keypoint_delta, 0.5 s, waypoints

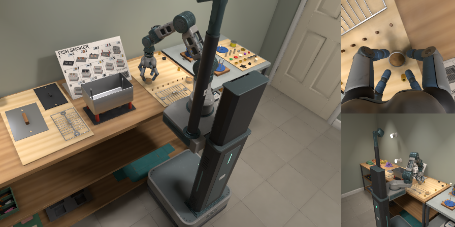R -64 1002 1429, 0 100 0, -85 0 53, 66, tips 0 -42 157, 42 0 157, 0 42 157, -42 0 158. Base. Camera 1063, 6 68 73, 100 -9 0

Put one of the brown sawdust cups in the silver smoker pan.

R503528502504500497496500501t500500499i501500500m500500500r500500500 B500500500
